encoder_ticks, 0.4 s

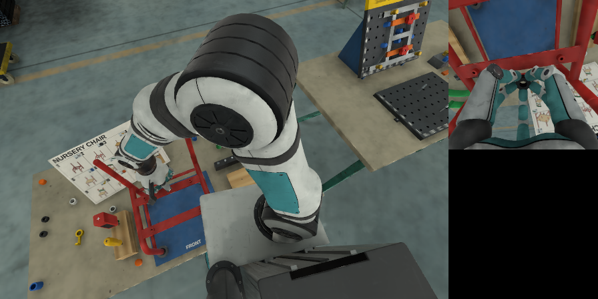R joints -59 19 126 0 35 22, 279 359 291, 1 0 -100, 80 60 1, 23, tips 0 -20 144, 18 -6 144, 11 15 144, -12 16 144, -18 -7 144. Torso joints 763. Base. Head -12 62. Camera 4 176 989, 46 -10 -88, -21 -98 0
1381,2263,3479,2043,2444,2295,23,0,-20,144,18,-6,144,11,15,144,-12,16,144,-18,-7,144,763,0,0,2048,1911,2753

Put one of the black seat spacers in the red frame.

1225,2211,3500,2050,2477,2521,8,0,-16,142,9,-2,140,5,7,139,-7,10,140,-8,-2,139,763,0,0,2048,1912,2753
